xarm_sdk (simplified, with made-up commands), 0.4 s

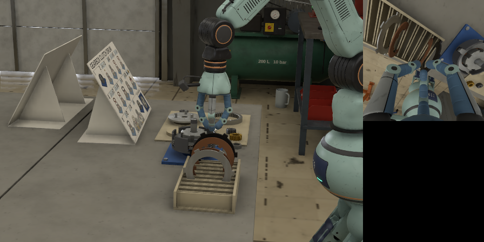R 408 171 155, 2 1 -100, -17 -98 -1, 14, tips 0 -15 146, 13 8 147, -13 8 147. Base. Camera 548 1740 644, -3 -96 -29, -100 3 1
arm.set_servo_cartesian([408.1, 171.1, 154.9, -179.5, -0.8, -10.0])
arm.set_gripper_position(85)
arm.move_thumb(0.0, -15.3, 146.2)
arm.move_index(12.9, 7.7, 146.5)
arm.move_middle(-13.0, 7.7, 146.7)
base.move(0.0, 0.0, 0.0)

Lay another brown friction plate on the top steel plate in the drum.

arm.set_servo_cartesian([406.8, 175.9, 147.5, -179.7, -0.4, -10.0])
arm.move_index(12.8, 7.6, 146.6)
arm.move_middle(-12.9, 7.6, 146.7)
base.move(0.0, -0.1, 0.0)
